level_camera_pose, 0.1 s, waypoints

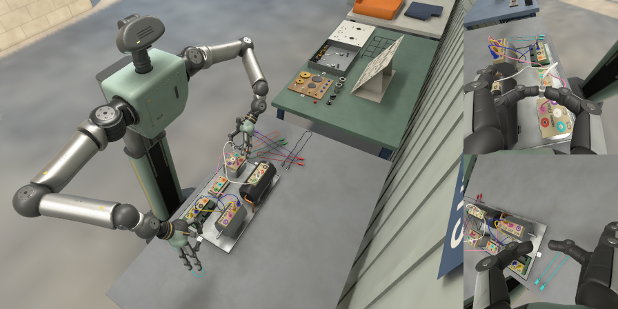R -147 998 477, 61 77 19, -11 32 -94, 22, tips 0 -21 129, 23 101 131, 0 19 130, -23 103 129. L -27 1043 957, -53 54 -65, -69 17 70, 4, tips 0 14 128, 23 -77 145, 0 -8 131, -23 -78 145. Base. Camera 1247, -3 75 66, 100 4 0
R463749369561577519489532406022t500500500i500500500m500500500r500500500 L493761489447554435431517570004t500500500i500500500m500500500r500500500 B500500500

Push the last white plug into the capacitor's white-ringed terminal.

R463750369561577519489532406021t500501500i500502498 L488773496447552433427512567000t500494497m500510495r500501501 B500501500
